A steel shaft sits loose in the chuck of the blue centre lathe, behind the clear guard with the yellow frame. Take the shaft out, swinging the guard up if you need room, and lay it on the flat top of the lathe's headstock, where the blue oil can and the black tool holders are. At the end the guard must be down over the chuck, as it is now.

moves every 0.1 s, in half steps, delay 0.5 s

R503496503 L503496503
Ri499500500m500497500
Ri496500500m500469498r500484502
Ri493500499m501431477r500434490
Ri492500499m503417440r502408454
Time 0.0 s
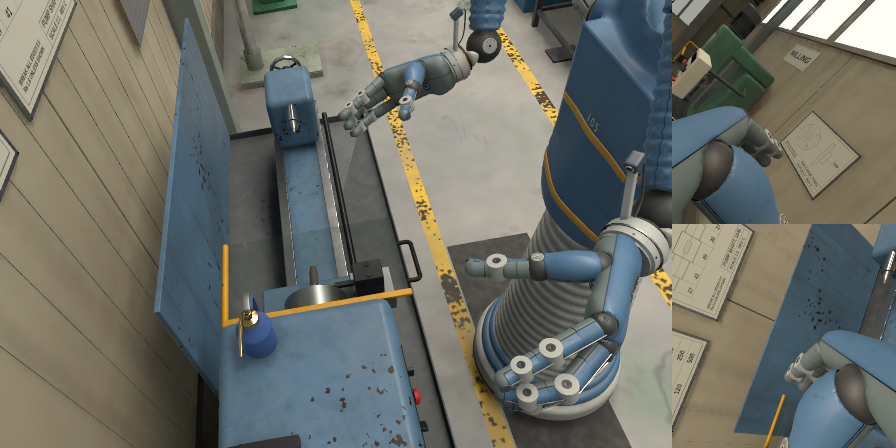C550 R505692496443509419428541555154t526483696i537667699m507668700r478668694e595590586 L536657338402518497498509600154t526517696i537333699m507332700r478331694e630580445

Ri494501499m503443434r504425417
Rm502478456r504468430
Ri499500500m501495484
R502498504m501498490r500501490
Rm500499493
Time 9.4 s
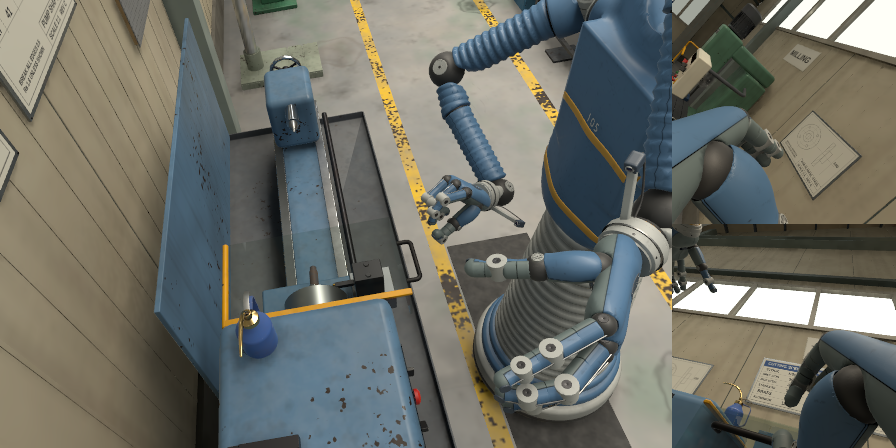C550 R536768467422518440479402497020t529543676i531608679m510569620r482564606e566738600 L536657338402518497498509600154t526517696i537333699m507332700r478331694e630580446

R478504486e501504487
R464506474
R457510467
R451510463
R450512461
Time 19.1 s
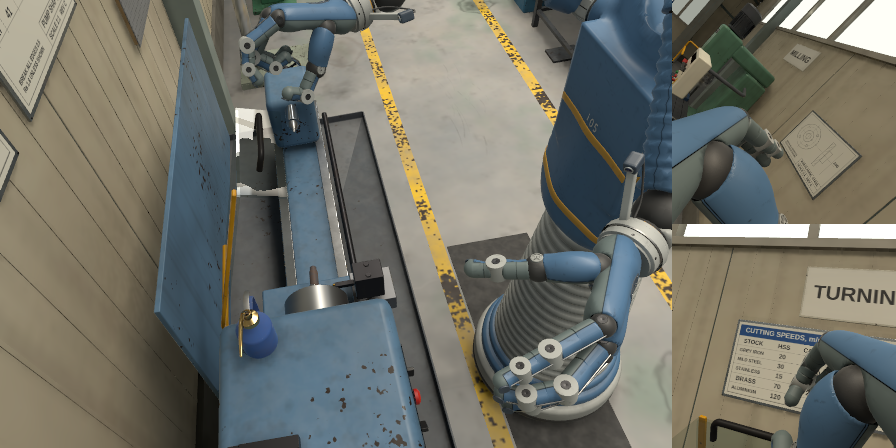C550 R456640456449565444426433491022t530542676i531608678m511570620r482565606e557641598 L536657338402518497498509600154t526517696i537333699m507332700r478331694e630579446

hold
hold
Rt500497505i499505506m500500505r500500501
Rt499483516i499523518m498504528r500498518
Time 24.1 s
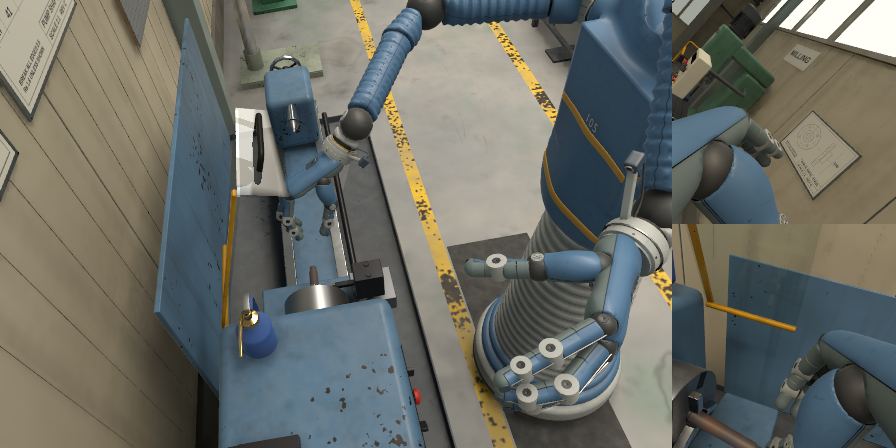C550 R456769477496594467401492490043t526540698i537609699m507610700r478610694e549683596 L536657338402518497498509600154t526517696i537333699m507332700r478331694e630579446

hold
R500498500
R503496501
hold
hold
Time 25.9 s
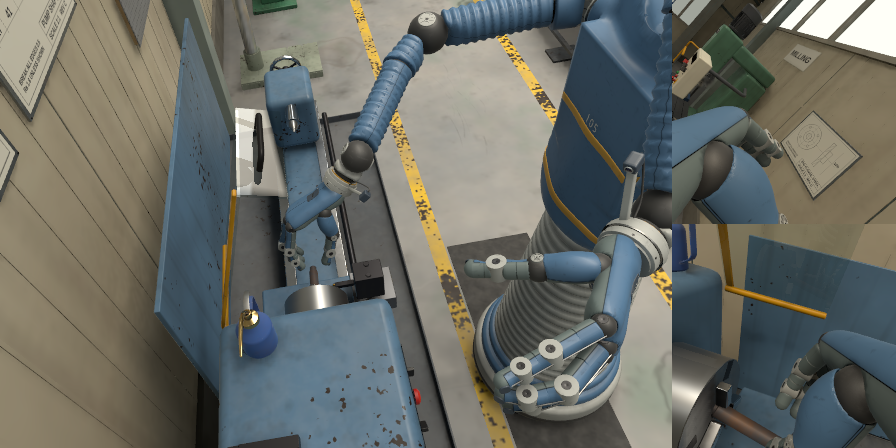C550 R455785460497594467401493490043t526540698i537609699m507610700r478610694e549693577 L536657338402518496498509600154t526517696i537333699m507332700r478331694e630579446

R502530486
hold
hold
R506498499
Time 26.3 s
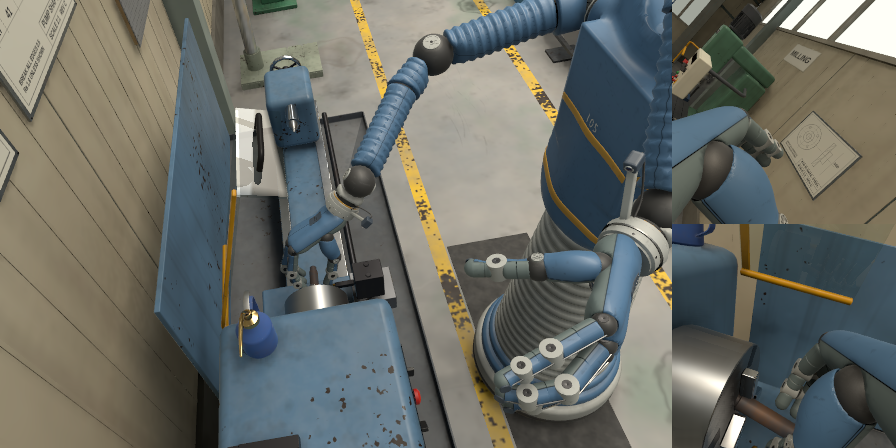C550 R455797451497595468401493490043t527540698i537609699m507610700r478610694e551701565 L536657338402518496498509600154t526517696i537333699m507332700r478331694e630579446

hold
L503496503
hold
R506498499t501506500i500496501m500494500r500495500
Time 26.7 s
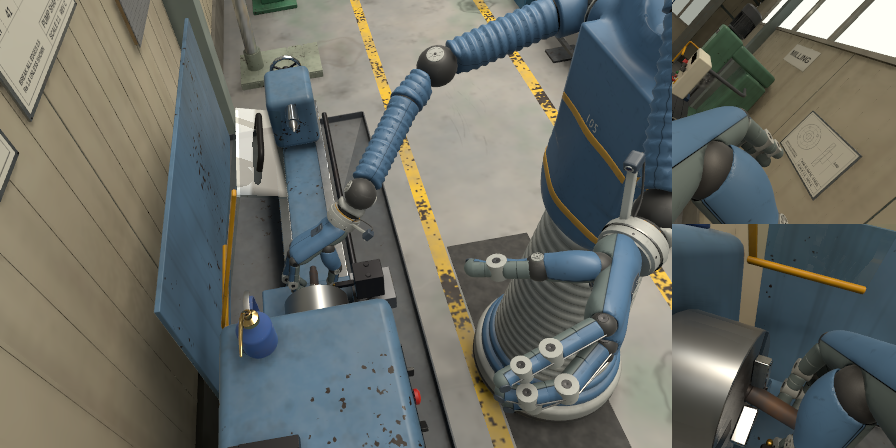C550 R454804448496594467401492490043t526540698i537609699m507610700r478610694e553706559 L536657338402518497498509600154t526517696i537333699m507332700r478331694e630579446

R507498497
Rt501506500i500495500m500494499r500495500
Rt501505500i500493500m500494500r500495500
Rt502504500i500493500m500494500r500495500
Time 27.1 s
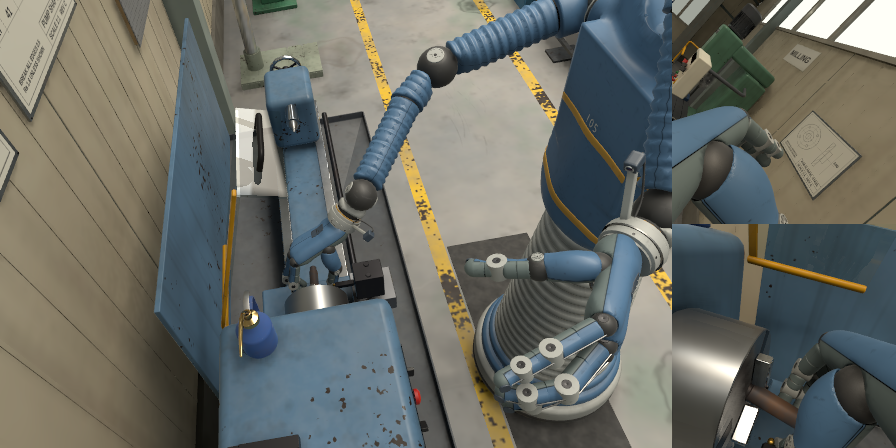C550 R454804448495594467401492491043t525540698i537609699m507610700r478610694e553706559 L536657338402518497498509600154t526517696i537333699m507332700r478331694e630579446

R506494499t502504500i500494500m500495500r500495500
Rt502504500i500493499m500494499r500495500
Rt501504500i500493500m500494500r500495500
Rt501504500i500494500m500495500r500495500
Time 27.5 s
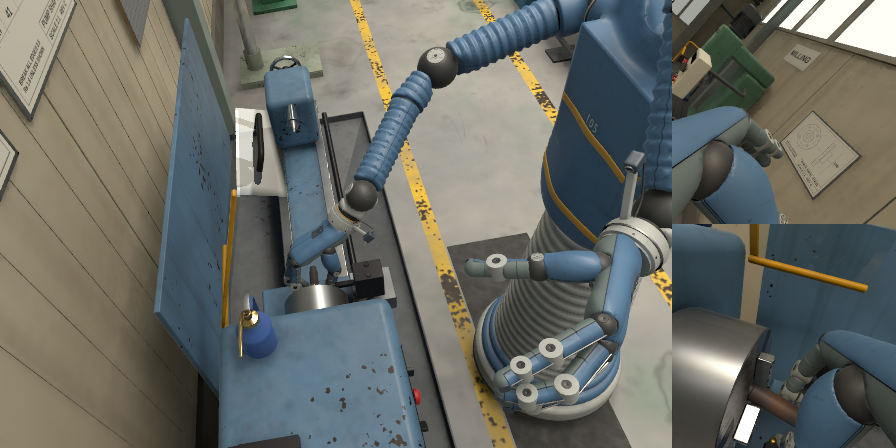C550 R454804448495594467401492491031t525547698i537604700m507603700r478604694e553706559 L536657338402518497498509600154t526517696i537333699m507332700r478331694e630579446

Rt501504500i500494500m500495500r500495500
Rt501504500i500494500m500495500r500495500
Rt500504500i500494500m500495500r500495500
Rt500504500i500499499m500495500r500495500
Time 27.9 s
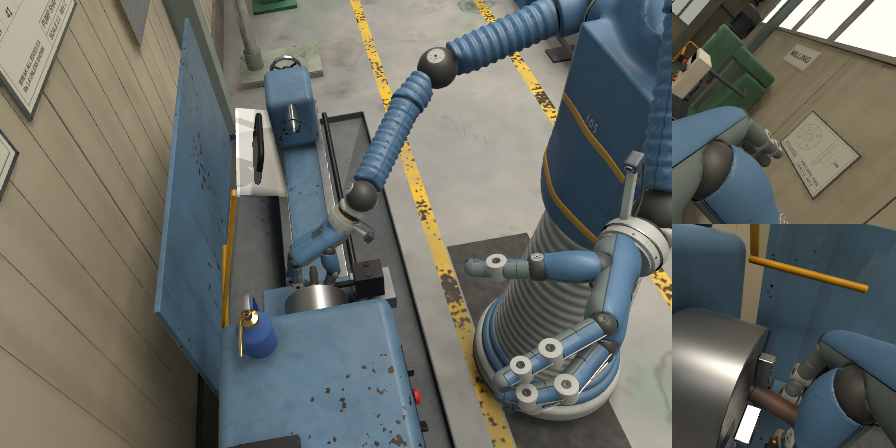C550 R454804447495594467401492491016t525552698i537595700m507595699r478597694e553706559 L536657338402518497498509600154t526517696i537333699m507332700r478331694e630579446

Rt500504500i500499499r500495500
Rt500504500r500496500
R506496504t500505500
Rt500503499i500497499m500499499r500495500
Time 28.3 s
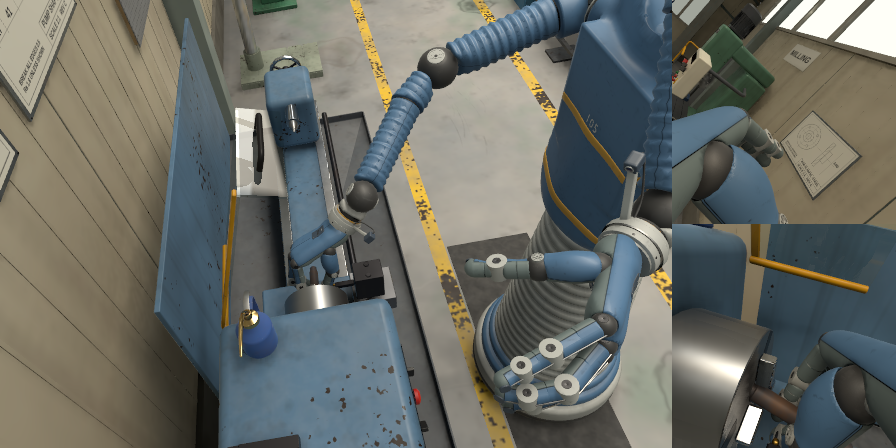C550 R455804447495594467401492491005t526558698i537588701m507588700r478591694e553706559 L536657338402518497498509600154t526517696i537333699m507332700r478331694e631579446

Rt501512496i500491497m500496498r500497499
Rt502521492i499486495m500494497r500496498
Rt503523491i499486494m500494497r501495498
R504494505i499486495r501496499
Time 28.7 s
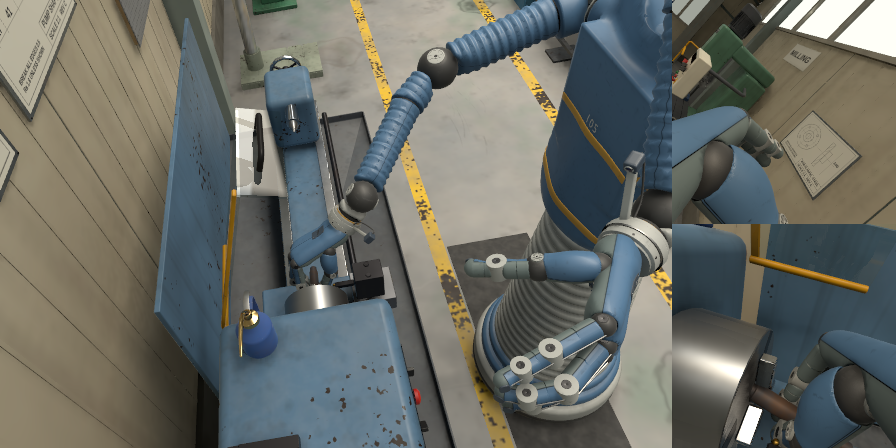C550 R455804447495594467401492491000t526562698i537588700m507584700r478585694e553706558 L536657338402518497498509600154t526517696i537333699m507332700r478331694e631579446

hold
R503492507
R503490507r500496498
hold
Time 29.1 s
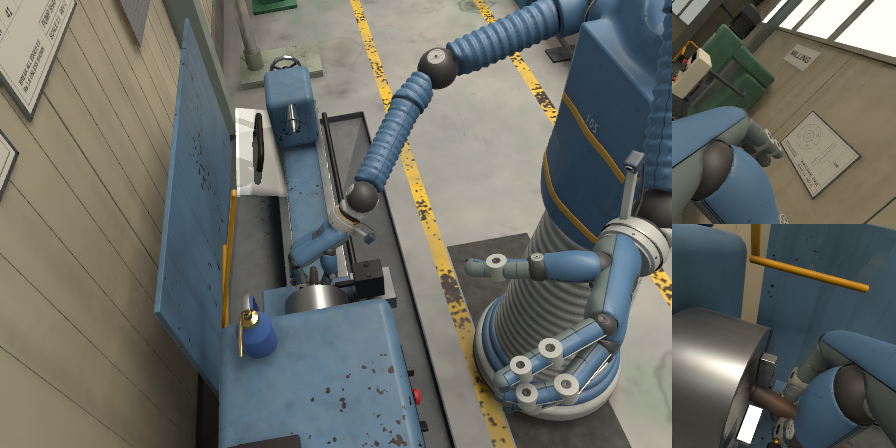C550 R455804447495594467401492491000t526566697i537586699m507580698r478583694e553706558 L536657338402518497498509600154t526517696i537333699m507332700r478331694e631579446

hold
R506490504
hold
hold
R506488504504500500500
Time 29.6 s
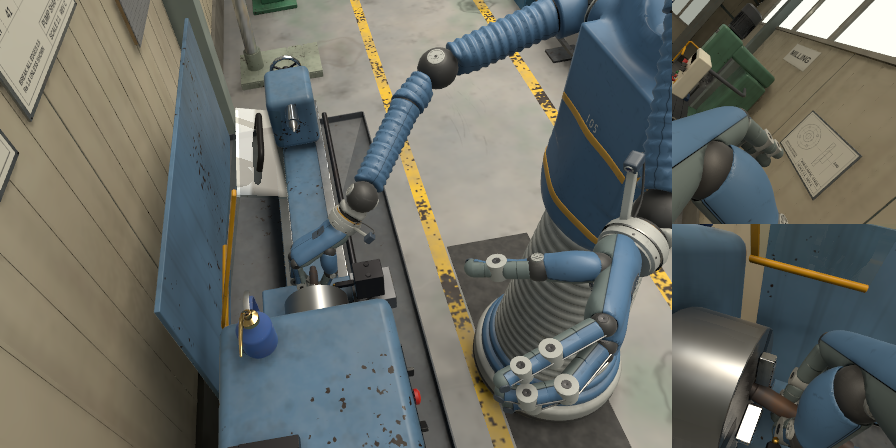C550 R454804447495594467401492491000t526566696i537586699m507579697r478582694e553706559 L536657338402518497498509600154t526517696i537333699m507332700r478331694e631579446

R504486505509500500500
R504482505516500502500
R504478505521500502500
R506476504523500503500
R507476506526500504500t502520493i499485494
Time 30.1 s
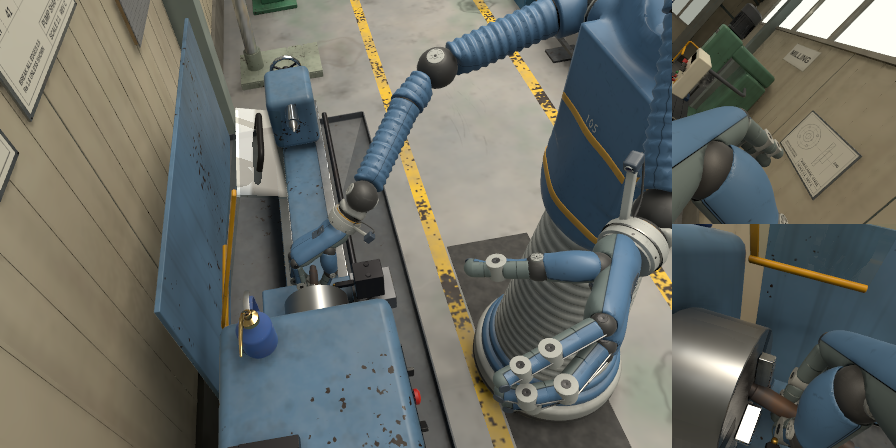C550 R455804447495594467401492491000t526566696i537586699m507579697r478581693e553706559 L536657338402518497498509600154t526517696i537333699m507332700r478331694e631579446

R505472506526500504500
R507470506526498504500
R505472506526500504500
R506476513526500504500
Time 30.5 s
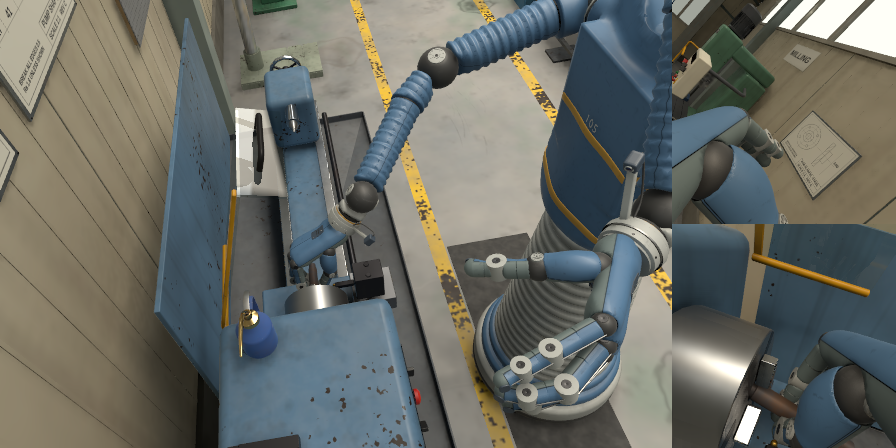C550 R454803448495597475401492490000t526566696i537586699m507579697r478581693e553703554 L536657338402518497498509600154t526517696i537333699m507332700r478331694e631579446

R502480530519500503500
R498482554512500503500
R495486572
R495486581e483500556
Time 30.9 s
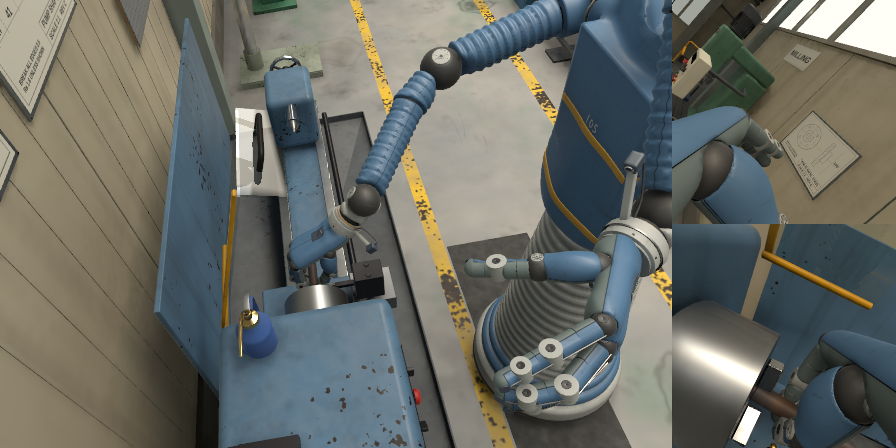C550 R454800449493599487401492489000t526566697i536586699m507579697r478581693e554700549 L536657338402518497498509600154t526517696i537333699m507332700r478331694e631579446

R498474578
R502458567500500500500
R507436545499500503500
R512416523501500506500
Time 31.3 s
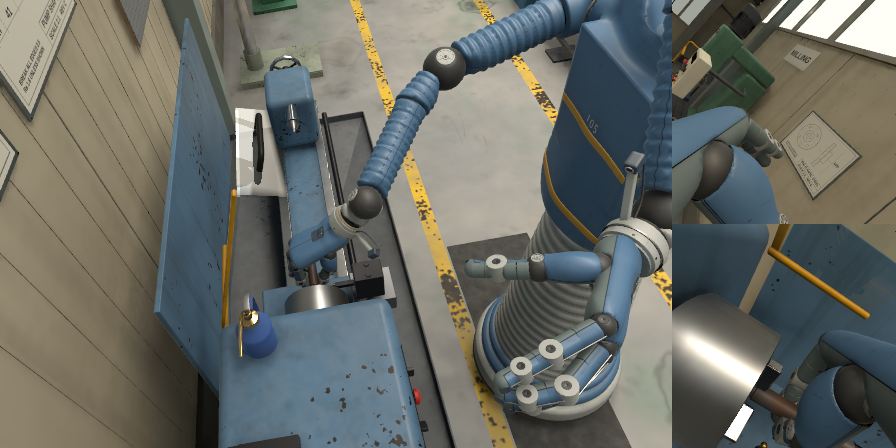C550 R454798453491600499401491488000t526566697i536586699m507579697r478581693e554697546 L536657338402518497498509600154t526517696i537333699m507332700r478331694e631579447

R519396507500500509500
R522384499500500511500
R523376496500500511500e498440516
R521374497500500511500e500444515
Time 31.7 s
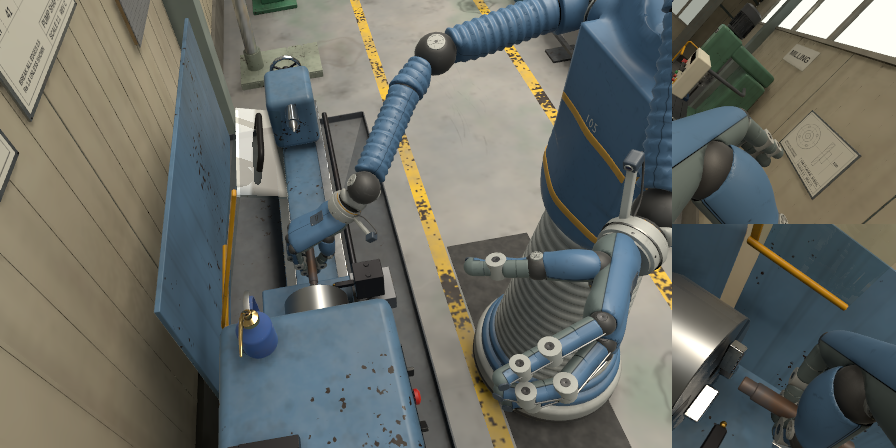C550 R453796465490599499401490488000t526566697i536585699m507579697r478581693e551693559 L536657338402518497498509600154t526517696i537333699m507332700r478331694e631579446

R519380498500500509500
R519390498499500507500
R517404499499500507500
R516418497
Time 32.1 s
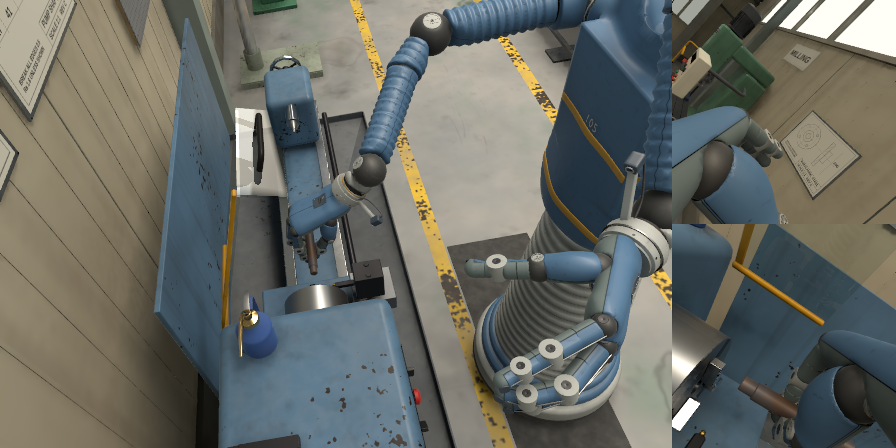C550 R455779467483598498402483488000t526566697i536585699m507579697r478581693e549680568 L536657338402518497498509600154t526517696i537333699m507332700r478331694e631579446

R513442499
R507466501501500502500
hold
R503492503
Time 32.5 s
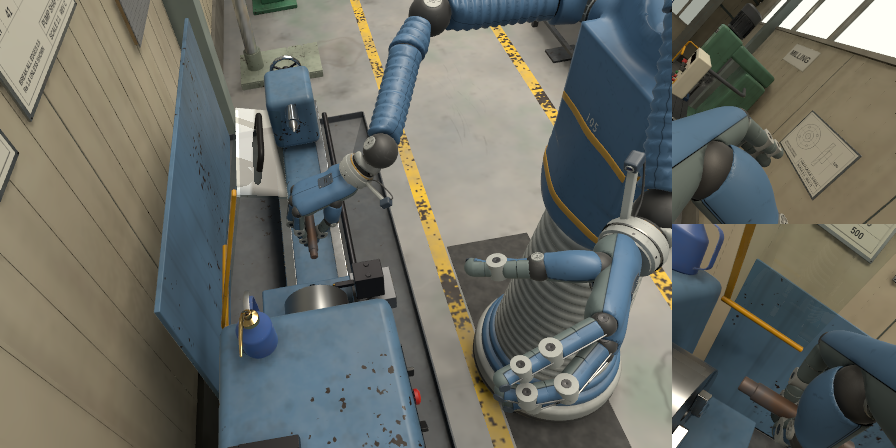C550 R457761467476597498404476489000t526566697i536585699m507579697r478581693e549670572 L536657338402518497498509600154t526517696i537333699m507332700r478331694e630579446

hold
hold
hold
hold
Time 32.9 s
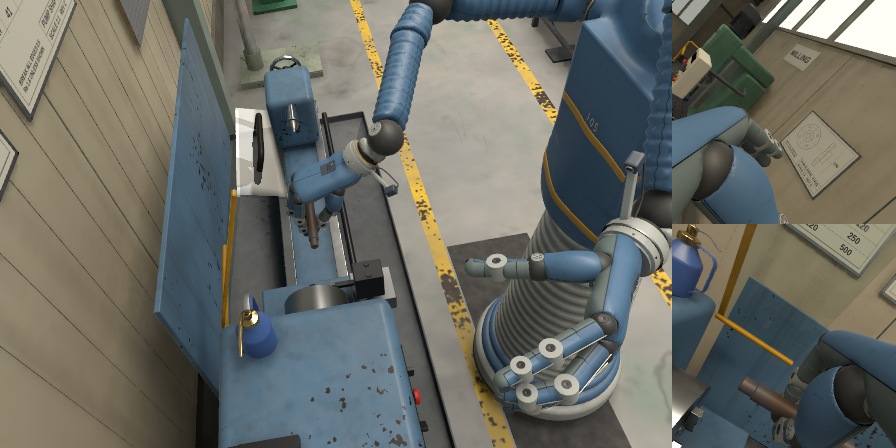C550 R458753466474597498404474489000t526566697i536585699m507579697r478581693e549666573 L536657338402518497498509600154t526517696i537333699m507332700r478331694e630579446

R504494500
hold
hold
hold
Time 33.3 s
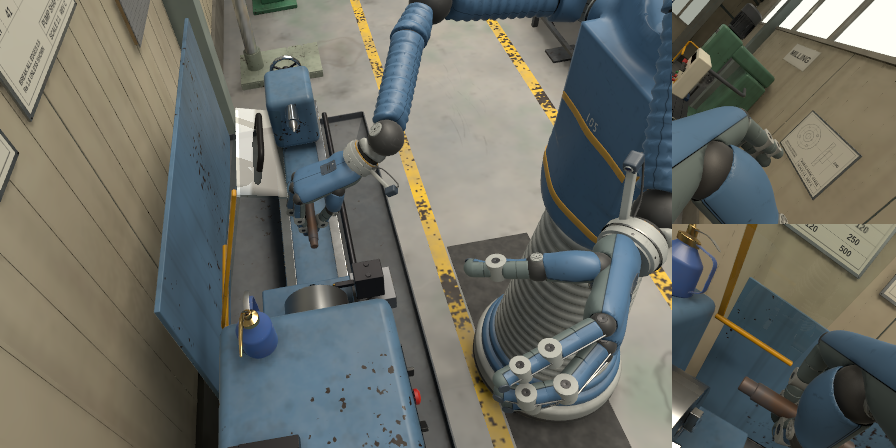C550 R458753466474596498404474488000t526566697i536585699m507579697r478581693e549666573 L536657338402518497498509600154t526517696i537333699m507332700r478331694e630579446

hold
R508476490500496500500
R512456477500494500500e501502478
R515436460500492500500e504492470
R517424451500490500500e506484464
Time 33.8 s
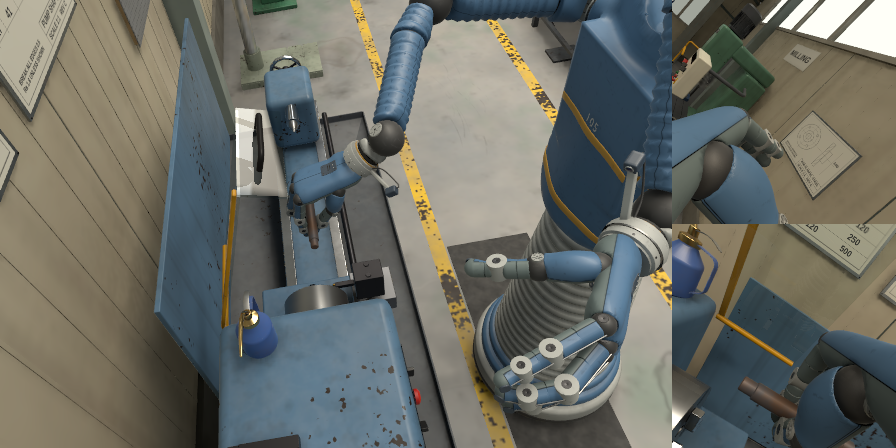C550 R458753466474597498404474488000t526566697i536585699m507579697r478581693e549666572 L536657338402518497498509600154t526517696i537333699m507332700r478331694e630579446

R521418438501488502500
R524416426499484503500
R528422411500480504500
R533434398500474504500
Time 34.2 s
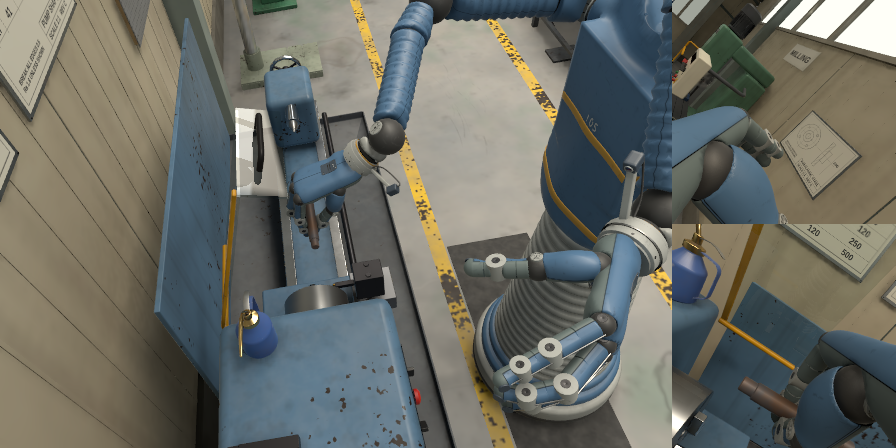C550 R459749463474597497404474486000t526566697i536585699m507579697r478581693e549665571 L536657338402518497498509600154t526517696i537333699m507332700r478331694e630579446

R533450389500470504500
R536466381498466505500e509520428
R538482375496464506500
R539492373497464508500
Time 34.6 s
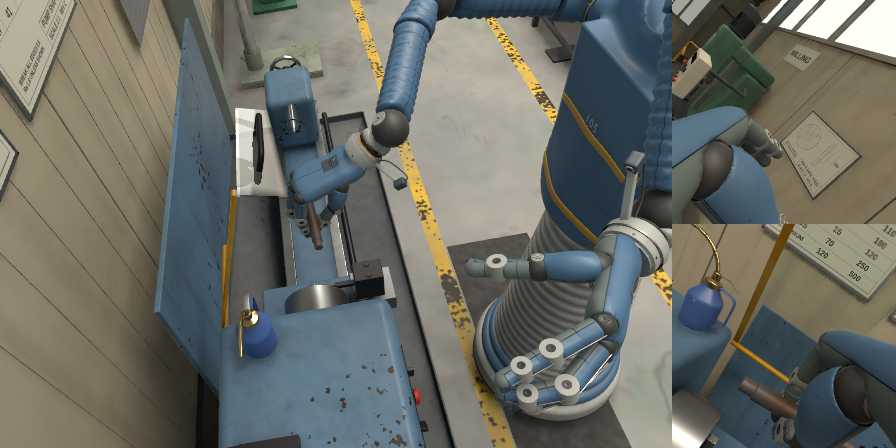C550 R462738452474596495406474479000t526566697i536585699m507579697r478581693e550661567 L536657338402518497498509600154t526517696i537333699m507332700r478331694e630579446

R539498373497464508500
R539496373497464508500
R537496378494466507500
R536496385494468507500e526554412
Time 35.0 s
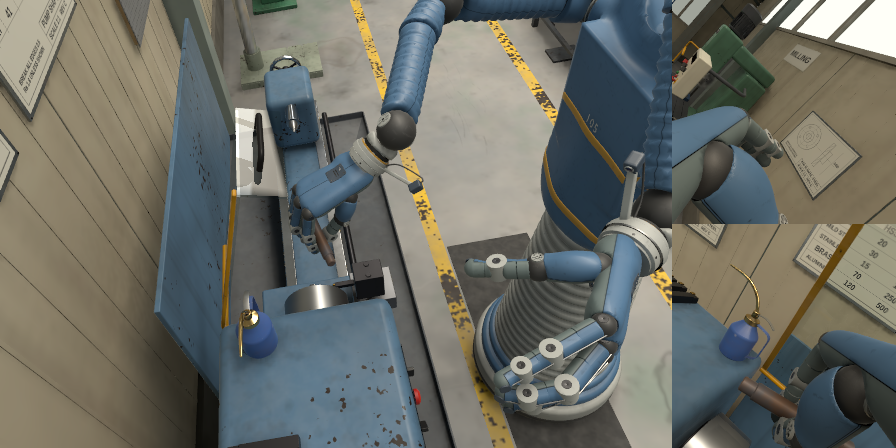C550 R468731430474596491412472461000t526566697i536585699m507579697r478581693e553659554 L536657338402518496498509600154t526517696i537333699m507332700r478331694e630579446

R533498398494470507500e528556415
R529502408496472506500
R527512418496476506500
R524516426496478506500
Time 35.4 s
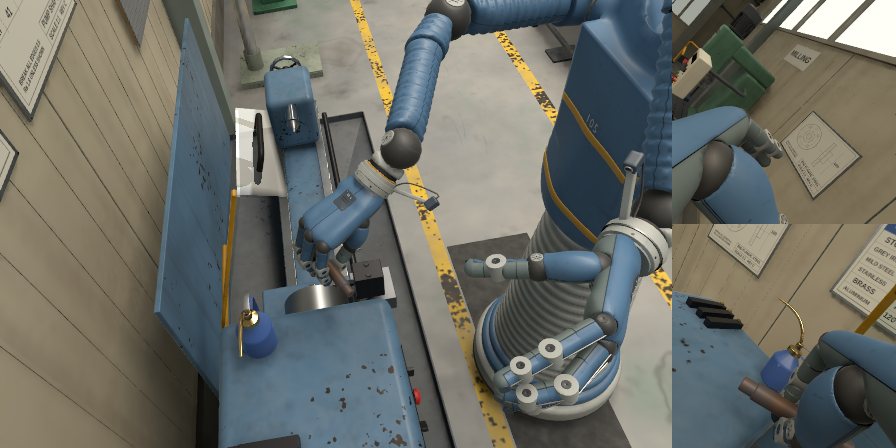C550 R473732411474596487421471446000t526566697i536585699m507579697r478581693e555662544 L536657338402518496498509600154t526517696i537333699m507332700r478331694e630579447

R523526439495482504500
R520530452495486504500
R517532468495490504500
R513530481495494504500e525572458 Le482504484
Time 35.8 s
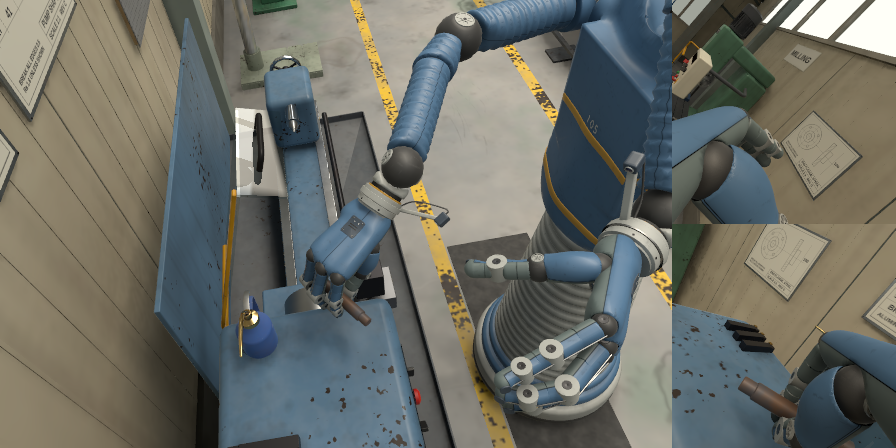C550 R477733393475595482432469433000t526566697i536585699m507579697r478581693e559668532 L536657338402518496498509600154t526517696i537333699m507332700r478331694e631580447

R509520496e517562470
R507512506
hold
hold
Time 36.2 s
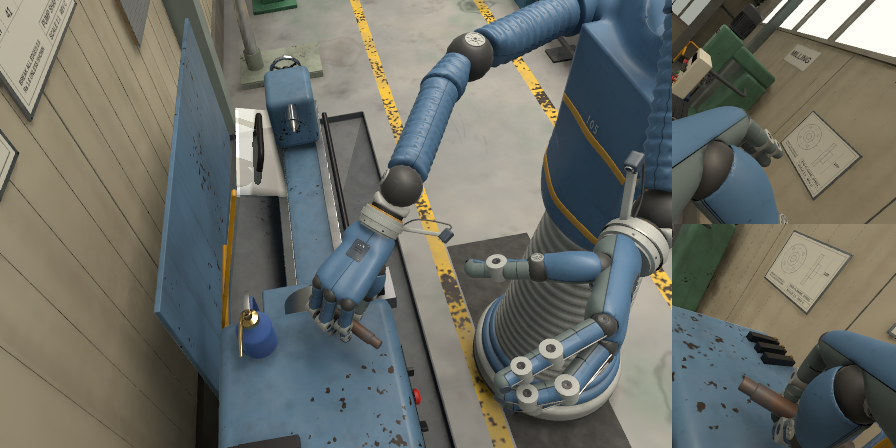C550 R480738381476595478440468426000t526566697i536585699m507579697r478581693e565676519 L536657338402518496498509600154t526517696i537333699m507332700r478331694e631580447

hold
R508490507
hold
hold
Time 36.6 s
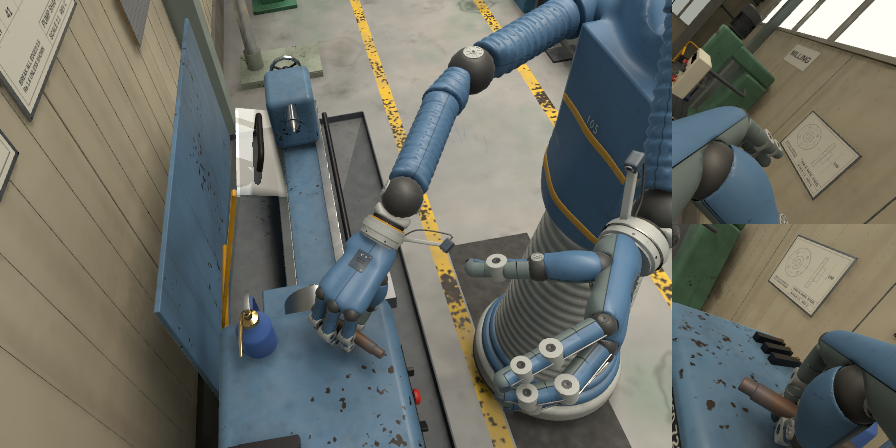C550 R481742379475594477442466426000t526566697i536585699m507579697r478581693e565683519 L536657338402518497498509600154t526517696i537333699m507332700r478331694e631579447

R508494512
R508500514
R509502516
R508502514
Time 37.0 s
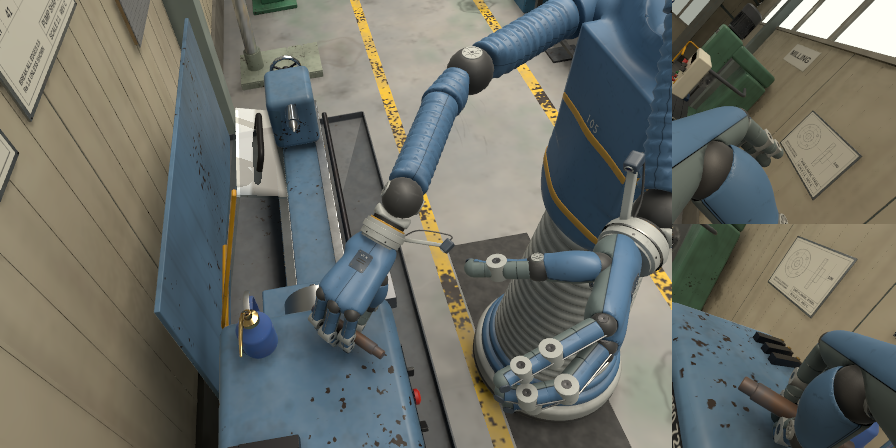C550 R481742379475594477442466426000t526566697i536585699m507579697r478581693e565683519 L536657338402518497498509600154t526517696i537333699m507332700r478331694e631579447

Rt502519493i500486495
R508496507502498499500
hold
hold
hold
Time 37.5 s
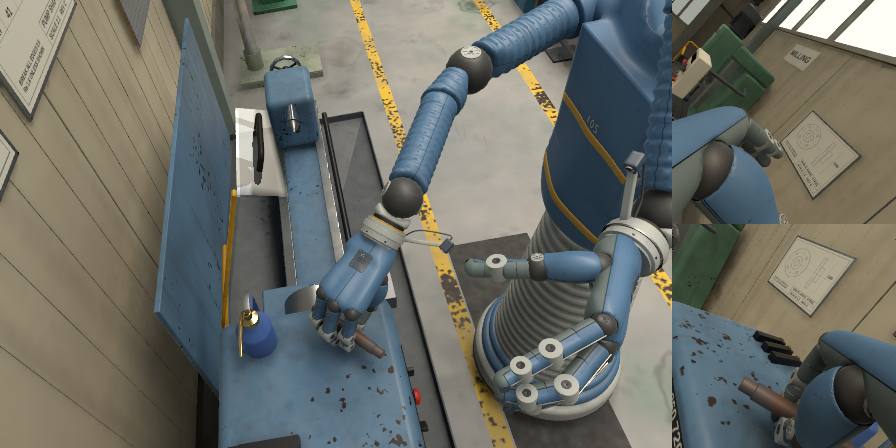C550 R481743380474594476442466426000t526566697i536585699m507579697r478581693e564683521 L536657338402518497498509600154t526517696i537333699m507332700r478331694e631579447

hold
R508494507t501510497i500493498m500499500r500499499
Rt499500500i500499500m500499500r500499500
Rt500498500i500501500m500502500r500502500
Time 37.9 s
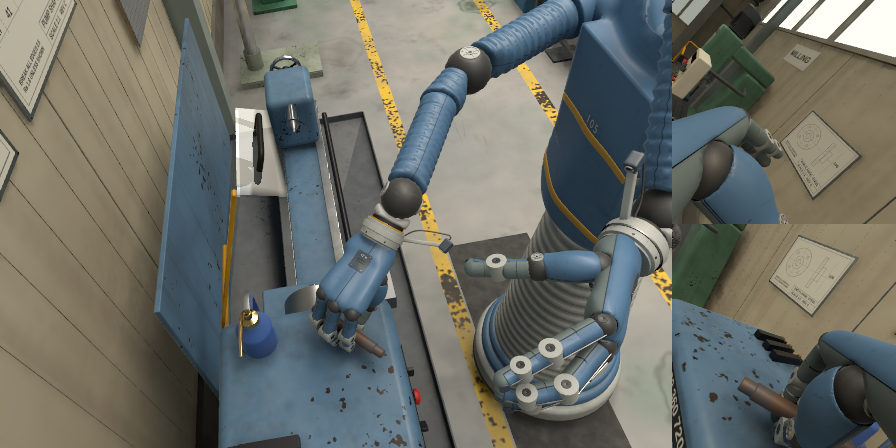C550 R481744380475594477442466426000t526566697i537585699m507579697r478581693e565684520 L536657338402518497498509600154t526517696i537333699m507332700r478331694e631579447

Rt500497500i500502500m500503500r500503500
Rt500496500i500503500m500505500r500504500
Rt500494501i500505500m500509501r500505500
R509496509t500491501i500504499m500509501r501507500
Rt500490502m500508502r501508500
Rt500490502m500506502r501509500
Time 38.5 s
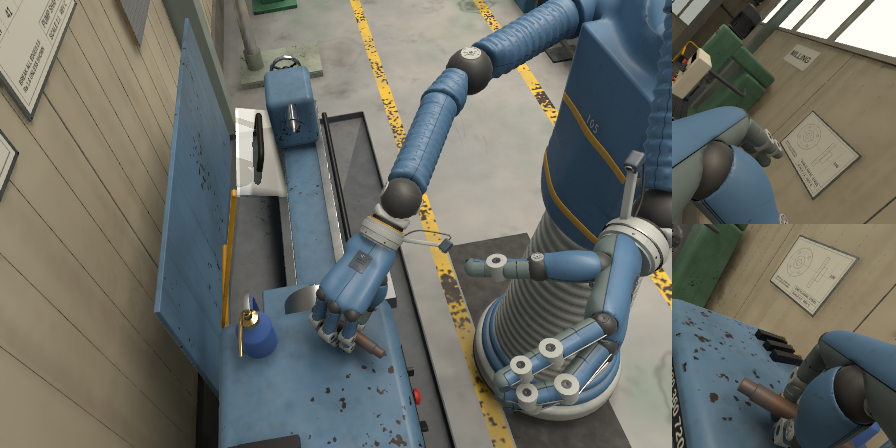C550 R481744380475594477442466426000t526564697i537588700m507580697r478583693e565684520 L536657338402518497498509600154t526517696i537333699m507332700r478331694e631579447

Rt500490502m500504501r500506500
Ri500498499r499501500
Rt500499501i500499500m500497499r499493500
Rt500505499i500497499m500496498r500492500
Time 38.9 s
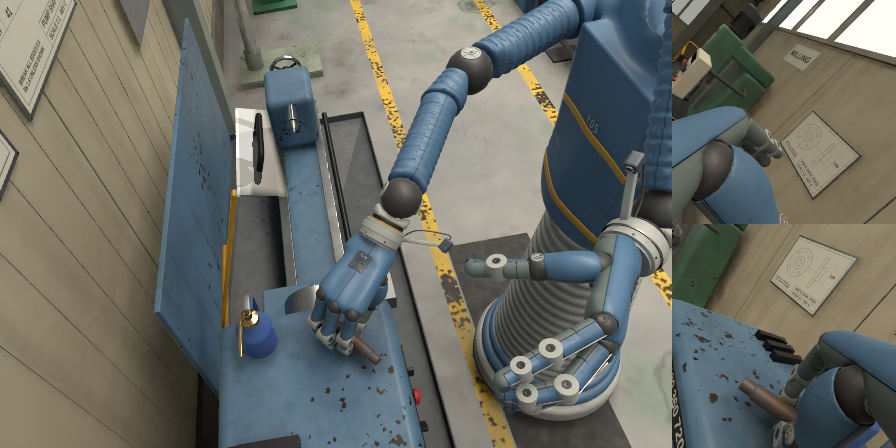C550 R481744380475594477442466426008t527559697i537595700m507592699r478592694e565683520 L536657338402518497498509600154t526517696i537333699m507332700r478331694e631579447

Rt501510498i500494498m500494498
Rt501512497i500492498r500498499
Rr500498499
Rt500508498i499495499m501496499
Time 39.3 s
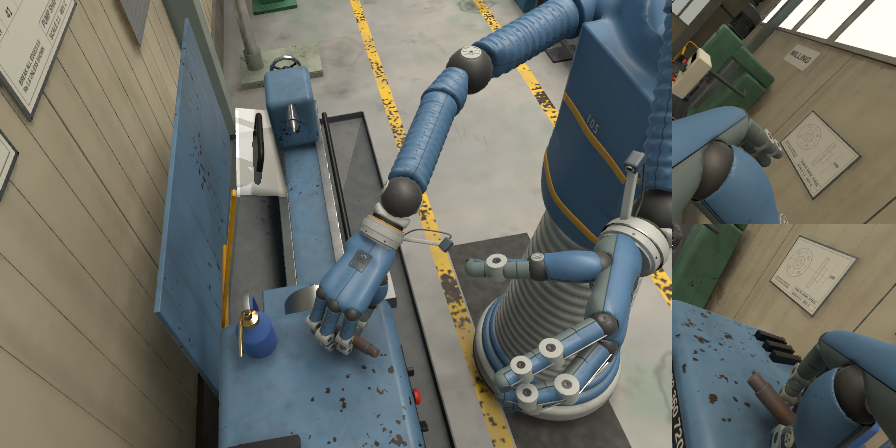C550 R481743380475594477442466426014t527556697i537596700m507596700r478595694e565683520 L536657338402518497498509600154t526517696i537333699m507332700r478331694e630579447

Rt500502499i500498499m500499499r500499500
Rt500499500i500500499m500501500r500501500
Rt500497500i500502499m500502499r500502500
Rt500496501i500503500m500503500r500504500
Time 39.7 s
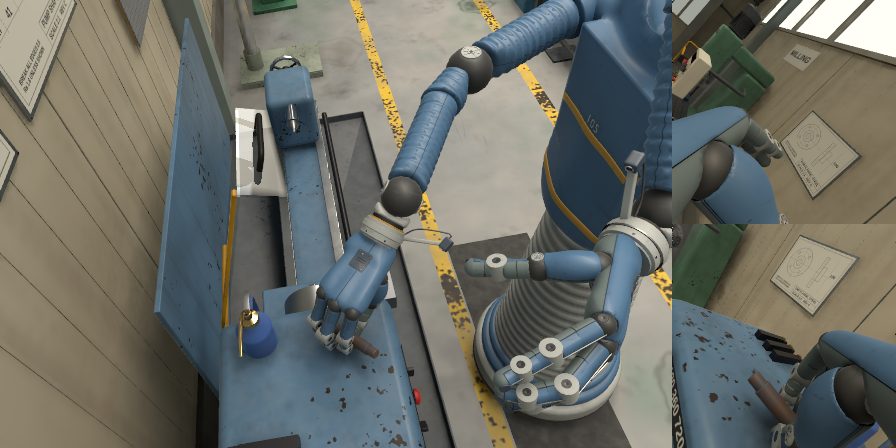C550 R481743381475594477442467425012t527558697i537596700m506595700r478592694e565683520 L536657338402518497498509600154t526517696i537333699m507332700r478331694e630579447

Rt500494501i500503500m500504500r500504500
Rt500485501i500509500m500509499r501512500
Rt500482501i500509499m500510499r500512500
Rt499481501i500506499m500506499
